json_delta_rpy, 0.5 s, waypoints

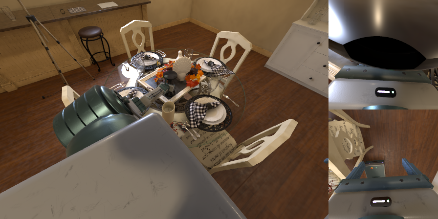R 726 -239 1084, 0 0 -100, 0 -100 0, 110. L 638 750 852, 73 47 -50, 55 -84 0, 59. Camera 99 65 1619, 35 51 -79, 82 -57 0

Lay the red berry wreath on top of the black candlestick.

{"right": {"position": {"x": -0.3, "y": -0.4, "z": 0.0}, "rotation": {"roll": 0.1, "pitch": -0.1, "yaw": 0.0}}, "left": {"position": {"x": -0.3, "y": -0.2, "z": 1.1}, "grip": 0.69}}
